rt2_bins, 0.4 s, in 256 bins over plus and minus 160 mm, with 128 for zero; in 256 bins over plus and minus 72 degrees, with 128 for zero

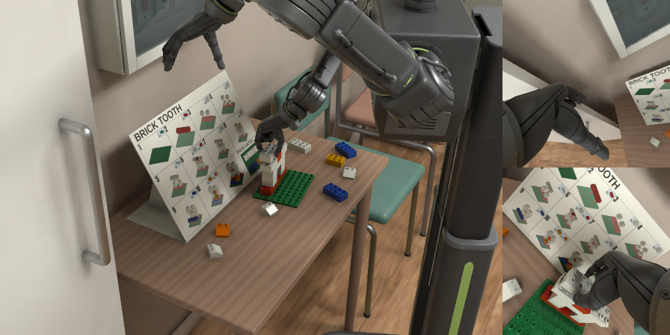R 344 -270 128, 0 0 -100, 96 -29 0, 17, tips 13 19 104, 13 59 105, 6 37 56, -8 35 50, -18 34 45. L 472 53 518, 0 0 -100, -100 0 0, 81, tips 13 10 103, 18 -89 104, 3 -90 105, -11 -90 102, -24 -88 86. Base. Camera 258 1225 1058, 7 -83 -55, -100 -9 0

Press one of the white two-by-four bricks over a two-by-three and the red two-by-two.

0 126 131 128 128 129 128 249 128 128 128 128 128 128 128 128 128 128 128 128 128 128 128 128 128 128 128 128 128 0 128 128 128 128 128 128 128 128 128 128 128 128 128 128 128 128 128 128
